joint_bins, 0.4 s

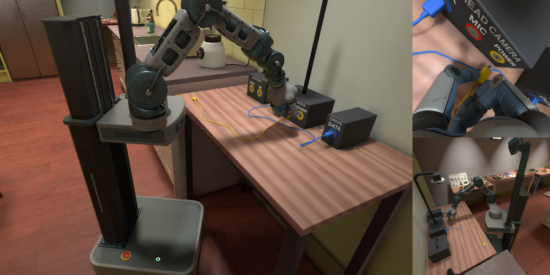R joints 72 -97 32 98 -3 20 86, 596 88 63, 43 26 -86, 51 -86 0, 13, tips 0 -16 158, -23 0 94, 0 16 159, 16 0 122. Torso joints 573. Base. Camera 360 -829 482, -9 86 -51, 99 11 1

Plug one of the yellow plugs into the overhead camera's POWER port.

123 132 134 122 128 123 128 1 128 128 128 128 128 128 128 128 128 128 128 128 128 128 128 128
